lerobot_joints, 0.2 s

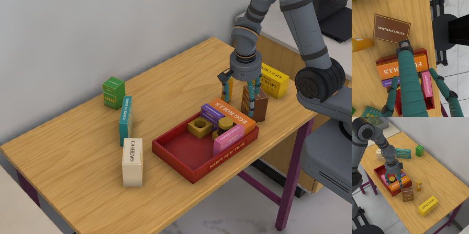R joints -17 15 26 135 -30 24 78, 477 10 135, 0 -14 -99, -86 -50 7, 107. Torso joints 836. Base. Camera -321 1092 1216, 54 -52 -66, -68 -73 2
{"j1.pos": -16.7, "j2.pos": 15.1, "j3.pos": 25.8, "j4.pos": 135.4, "j5.pos": -30.4, "j6.pos": 23.7, "j7.pos": 78.0, "grip.pos": 84, "t1.pos": 836.2, "forward.pos": 0.0, "left.pos": 0.0, "turn_left.pos": 0.0}

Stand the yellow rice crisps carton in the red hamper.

{"j1.pos": -8.7, "j2.pos": 12.2, "j3.pos": 26.3, "j4.pos": 132.6, "j5.pos": -26.0, "j6.pos": 25.0, "j7.pos": 58.9, "grip.pos": 84, "t1.pos": 836.2, "forward.pos": 0.0, "left.pos": -0.2, "turn_left.pos": 0.0}
